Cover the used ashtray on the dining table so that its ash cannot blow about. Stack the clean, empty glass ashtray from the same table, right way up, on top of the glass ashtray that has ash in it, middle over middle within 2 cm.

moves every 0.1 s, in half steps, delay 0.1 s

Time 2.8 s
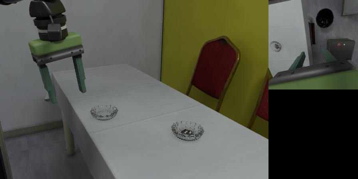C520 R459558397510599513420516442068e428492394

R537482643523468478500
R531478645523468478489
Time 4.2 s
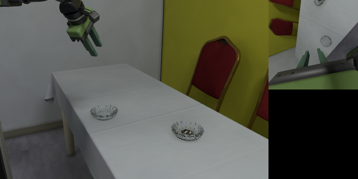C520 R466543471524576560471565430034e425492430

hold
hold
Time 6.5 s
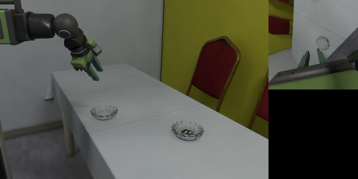C520 R466569474524576561472565430031e425519432

R500568500e502560500
R500566500e502560500
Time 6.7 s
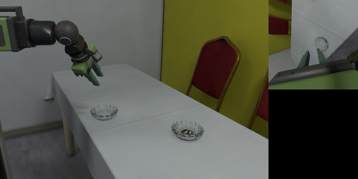C520 R466574474524576561472565430031e425524432

R500566498e502560500
R500566498e500560498
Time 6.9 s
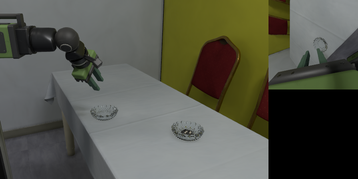C520 R466579474524576561472565430031e425529432

R500568498e502560500
R500568500e502560501
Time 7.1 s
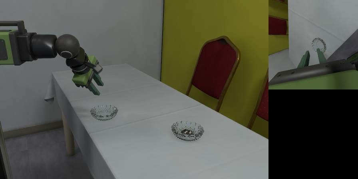C520 R466584474524575561472566430031e424534432

R500568500e502560501
R500566500e502560500
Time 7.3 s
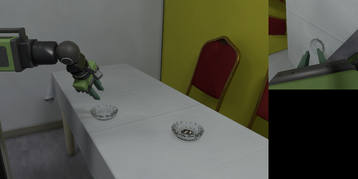C520 R466589474524576561472566430031e424539432

R500568500e502560500
R502566500e502560500
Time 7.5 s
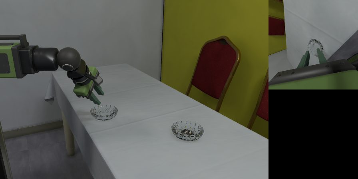C520 R466594474524576561472566430031e424544432

R502566500e502560500
R500560500e499560496
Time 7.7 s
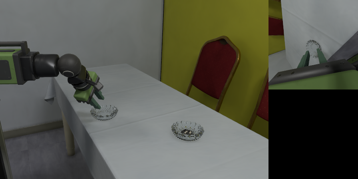C520 R466599474524575561472566430031e425549432

R500552500e497558495
R500540500e497546495
